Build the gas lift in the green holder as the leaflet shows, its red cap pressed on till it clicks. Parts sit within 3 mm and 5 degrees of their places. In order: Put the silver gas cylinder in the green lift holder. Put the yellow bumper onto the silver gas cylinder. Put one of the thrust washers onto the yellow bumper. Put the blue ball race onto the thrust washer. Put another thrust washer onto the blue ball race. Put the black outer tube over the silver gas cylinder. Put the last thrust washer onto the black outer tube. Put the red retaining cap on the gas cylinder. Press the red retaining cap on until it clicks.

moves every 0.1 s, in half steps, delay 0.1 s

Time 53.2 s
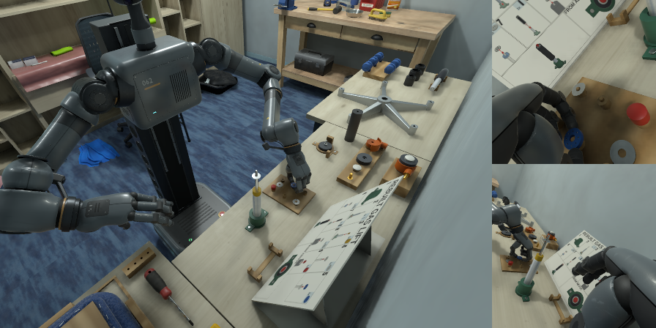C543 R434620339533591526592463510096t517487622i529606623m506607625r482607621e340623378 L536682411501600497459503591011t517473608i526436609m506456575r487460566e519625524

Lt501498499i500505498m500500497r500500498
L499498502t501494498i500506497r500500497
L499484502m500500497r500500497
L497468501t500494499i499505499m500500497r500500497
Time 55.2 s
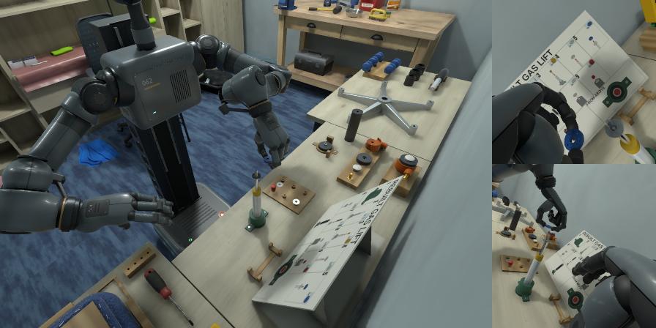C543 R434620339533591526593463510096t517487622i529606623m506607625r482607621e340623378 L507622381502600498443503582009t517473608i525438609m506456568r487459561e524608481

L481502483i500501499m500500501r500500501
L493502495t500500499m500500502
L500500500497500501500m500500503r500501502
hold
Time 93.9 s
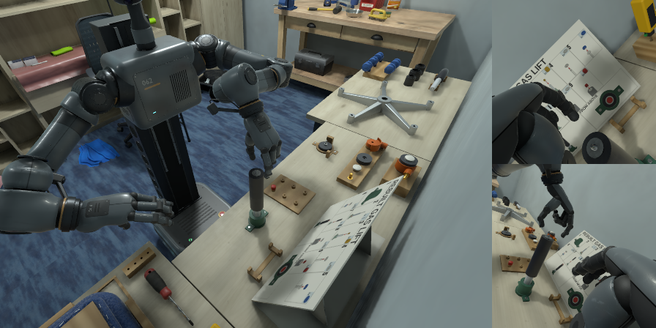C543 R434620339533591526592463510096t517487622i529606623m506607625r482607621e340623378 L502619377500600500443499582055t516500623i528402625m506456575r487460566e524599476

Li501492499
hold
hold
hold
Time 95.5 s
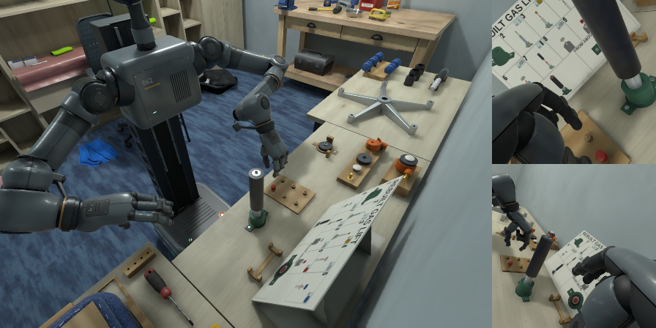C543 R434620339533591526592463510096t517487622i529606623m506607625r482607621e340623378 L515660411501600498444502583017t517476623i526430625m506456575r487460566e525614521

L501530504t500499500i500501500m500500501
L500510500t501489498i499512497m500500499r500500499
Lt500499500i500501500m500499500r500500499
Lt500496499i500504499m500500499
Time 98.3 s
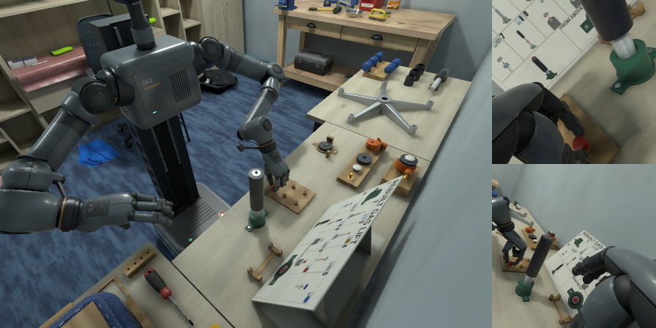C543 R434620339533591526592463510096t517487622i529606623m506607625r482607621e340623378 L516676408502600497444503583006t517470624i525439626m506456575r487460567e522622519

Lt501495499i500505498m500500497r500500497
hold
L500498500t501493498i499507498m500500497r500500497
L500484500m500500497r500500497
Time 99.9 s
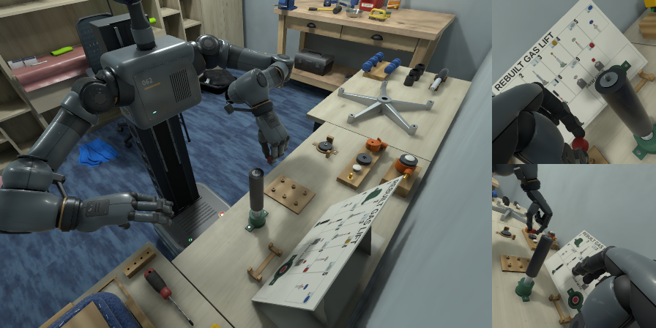C543 R434620339533591526593463510096t517487622i529606623m506607625r482607621e340623378 L510625393502600497443503582004t516469624i525441625m506456567r487459560e529602494

L473454438
L476480443
L479496452
L488502474
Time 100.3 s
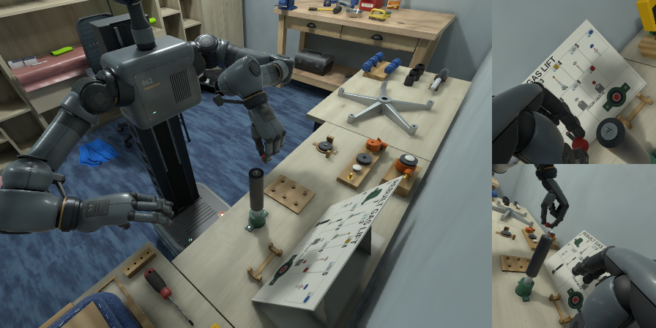C543 R434620338533591526593463510096t517487622i529606623m506607625r482607621e340623378 L505617381502600498443503582004t516469624i525441625m506456567r487459560e526599480

L496500492
hold
hold
L489504494502498501500
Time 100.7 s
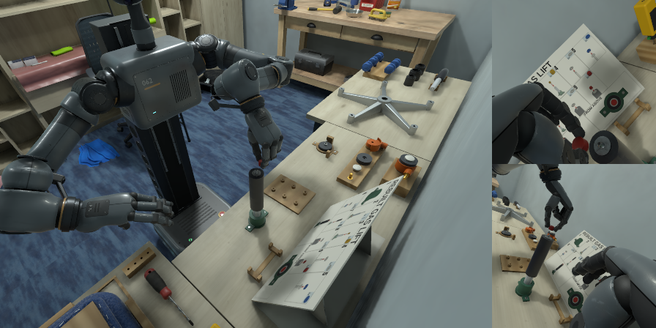C543 R434620339533591526593463510096t517487622i529606623m506607625r482607621e340623378 L504617379502600497443503582004t516469624i525441625m506456567r487459560e525599479

L479508488504498501500
L479512488504500501500
L487514493
L494516498502500501500
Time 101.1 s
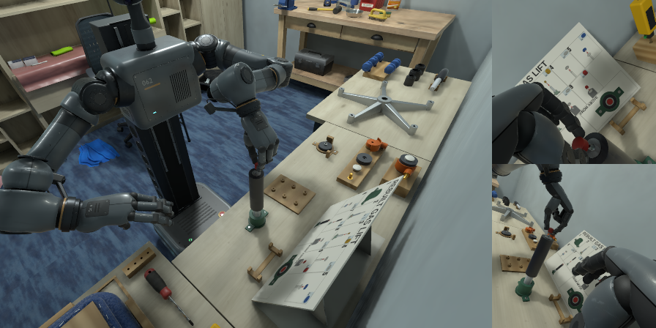C543 R434620338533591526592463510096t517487622i529606623m506607625r482607621e340623378 L500619377501600500443501582004t516469624i525441625m506456567r487459560e523599476

L500516500
L500510500
L500504500
hold
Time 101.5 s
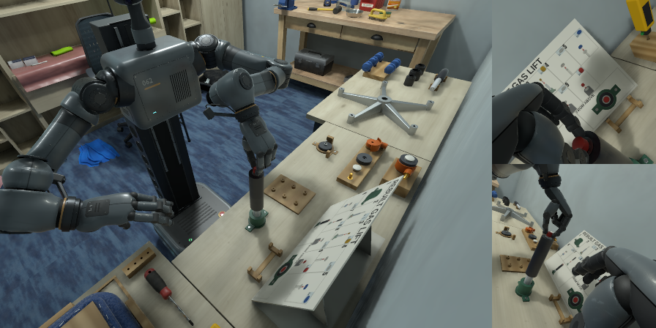C543 R434620339533591526593463510096t517487622i529606623m506607625r482607621e340623378 L500622376501600500443500582004t516469624i525441625m506456567r487459560e523600476

hold
Lt502495499i500504499
L500500500t501498500i500501500
L500502500t500501500i500499500
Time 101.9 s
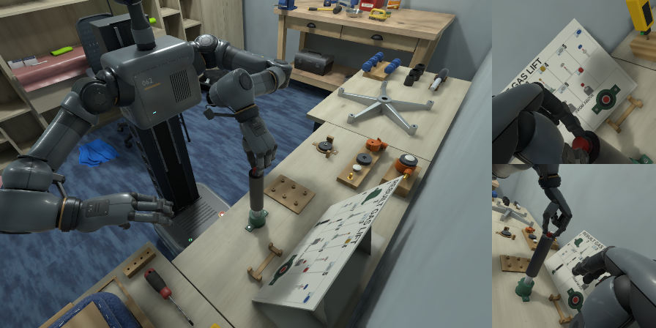C543 R434620339533591526592463510096t517487622i529606623m506607625r482607621e340623378 L500622376501600500443500582005t516469624i525440625m506456567r487459560e523600476

Lt500501500
Lt500502500i500499500
Lt500503500i500498500
Lt500505500i501493500m500500501r500500501
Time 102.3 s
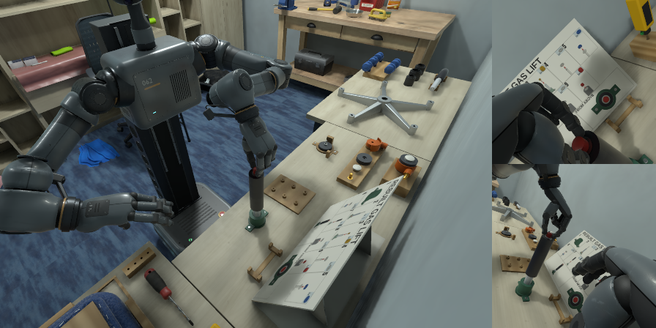C543 R434620339533591526592463510096t517487622i529606623m506607625r482607621e340623378 L500622376501600500443500582008t516472624i525438625m506456567r487459560e523601476

Lt500507500i501491500m500500504r500501504
Lt501504500m500500506r500501505
Lm500500505r500501505
Lm500500504r500500503
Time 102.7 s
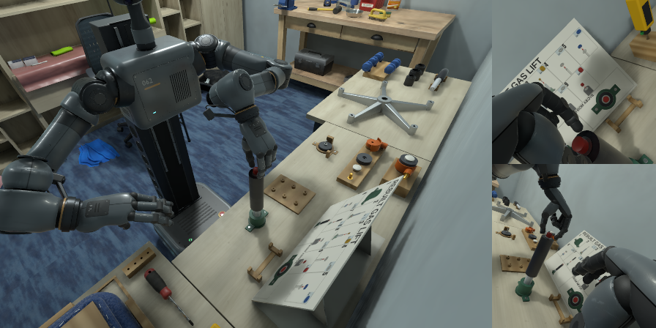C543 R434620339533591526592463510096t517487622i529606623m506607625r482607621e340623378 L500622376501600500443500582018t517477624i526430625m506456573r487460565e523601476

hold
Lr500500501
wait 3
L499496502
L498480506496504499500
L498466512492510497500
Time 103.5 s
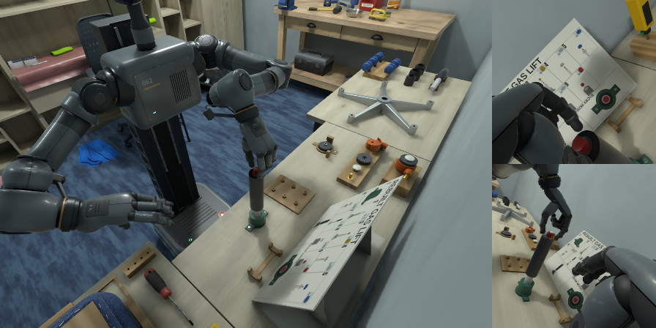C543 R434620339533591526593463510096t517487622i529606623m506607625r482607621e340623378 L500621377501600500443500582018t517477624i526430625m506456575r487460567e524600476

L496474522486518497500e517500542
L495490532482524496500e521508560
L496498530484522497500
L498500523488516498500
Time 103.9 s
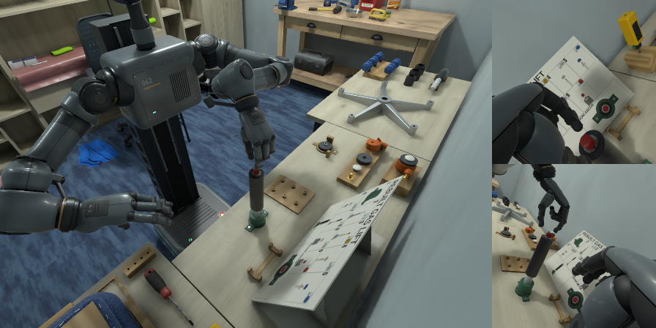C543 R434620339533591526592463510096t517487622i529606623m506607625r482607621e340624378 L499617381503599489455511589018t517477624i526430625m506456575r487460567e527601487

L499500510
L499502502498502499500
L498500499
hold
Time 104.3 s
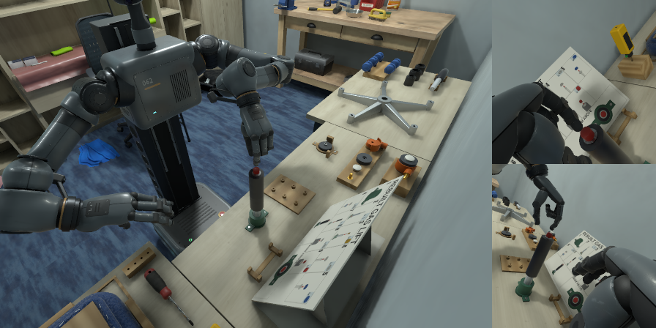C543 R434620339533591526592463510096t517487622i529606623m506607625r482607621e340623378 L499617383503599485460515590018t517477624i526430625m506456575r487460567e528602490

hold
L500510500
L500520500502502501500
L500522500
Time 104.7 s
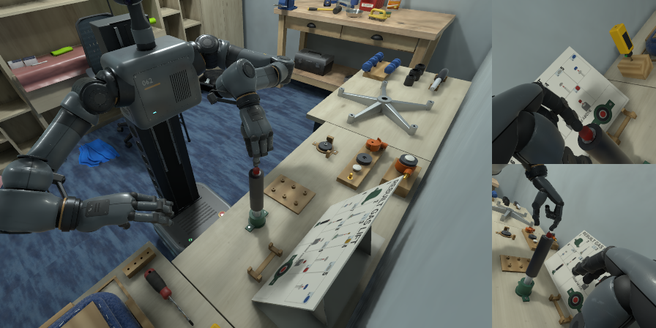C543 R434620339533591526592463510096t517487622i529606623m506607625r482607621e340623378 L499619383503599485461515591018t517477624i526430625m506456575r487460567e528603490

L500518500
L499520502
L502526501i500501500
L503532499
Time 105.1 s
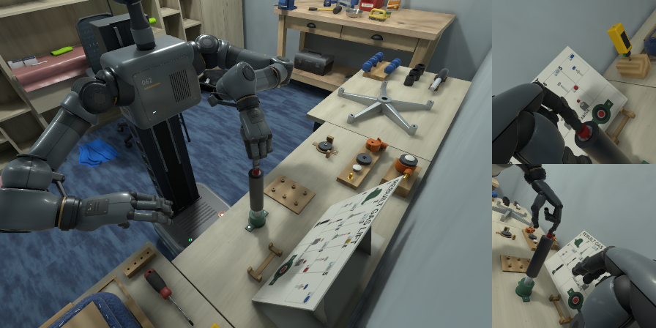C543 R434620339533591526592463510096t517487622i529606623m506607625r482607621e340623378 L498620383503599483461517591019t517477624i526428625m506456575r487460567e528604491

L502536501i500502499
hold
Li500503500
hold
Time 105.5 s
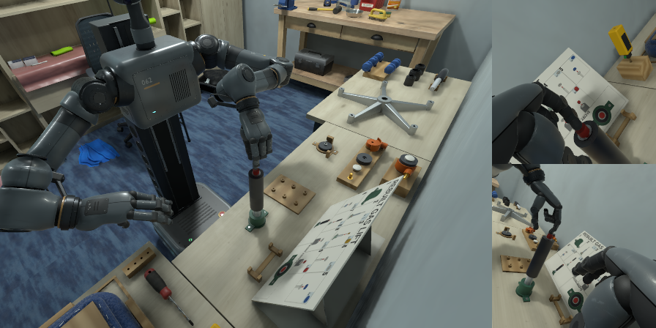C543 R434620339533591526592463510096t517487622i529606623m506607625r482607621e340623378 L498620383504598481461519590019t517477624i526428624m506456575r487460567e528605492

L503534499
L503530499t500504500i500500501
L503512499t500510500i501493501
L502490501t500513500i501487501
L507466509i501486500
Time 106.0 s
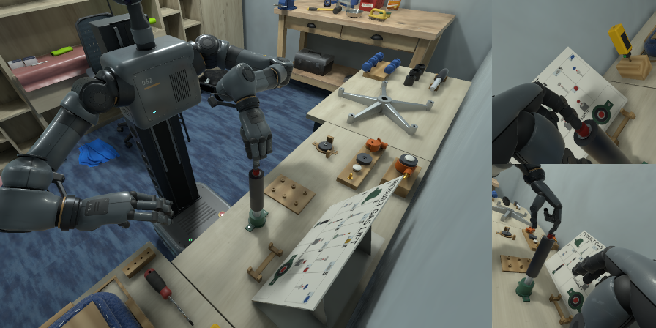C543 R434620339533591526592463510096t517487622i529606623m506607625r482607621e340624378 L499620384503599484461516591031t517486624i526421625m506456575r487460567e528604491

L513446524i501492500
L523446549i500499500
L537454568i500502500
L542462572e512476581
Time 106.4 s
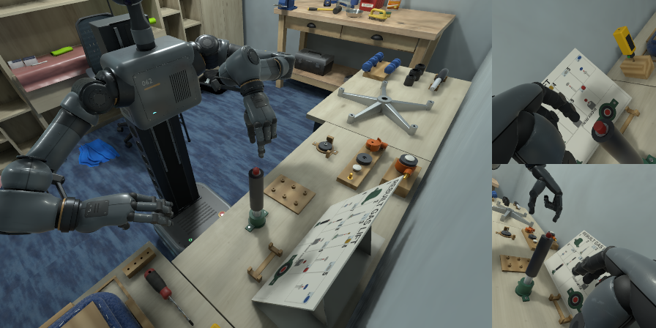C543 R434620339533591526592463510096t517487622i529606623m506607625r482607621e340623378 L504609393503599485461515591039t517491624i527415625m506456575r487460567e530600499

L540466567
L532472554
L521482537
L510490519500500500500
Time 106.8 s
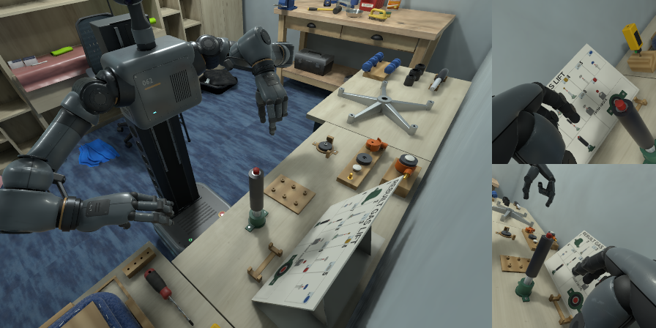C543 R434620339533591526592463510096t517487622i529606623m506607625r482607621e340623378 L511603405503599485461515591039t517491624i527415625m506456575r487460567e530596512

hold
hold
hold
L500500500
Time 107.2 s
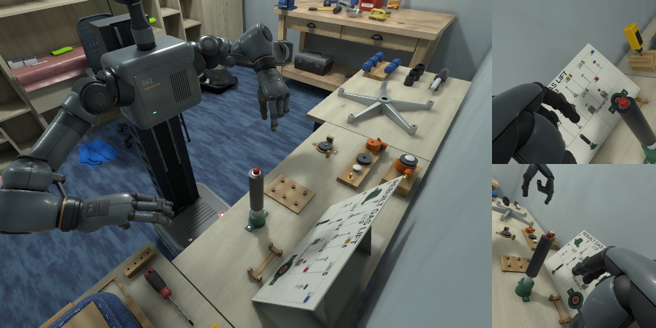C543 R434620339533591526592463510096t517487622i529606623m506607625r482607621e340623378 L511603405503599485461515591039t517491624i527415625m506456575r487460567e530595513

hold
hold
hold
hold
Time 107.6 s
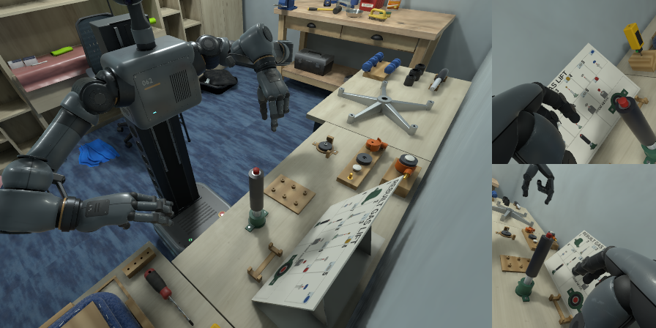C543 R434620339533591526593463510096t517487622i529606623m506607625r482607621e340623378 L511603405503599485461515591039t517491624i527415625m506456575r487460567e530595513

hold
hold
hold
hold
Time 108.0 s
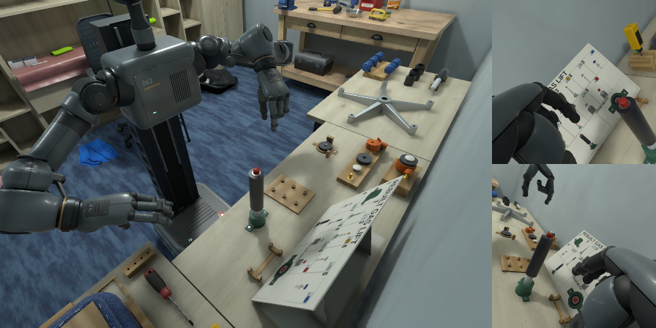C543 R434620339533591526593463510096t517487622i529606623m506607625r482607621e340623378 L511603405503599485461515591039t517491624i527415625m506456575r487460567e530595513

done
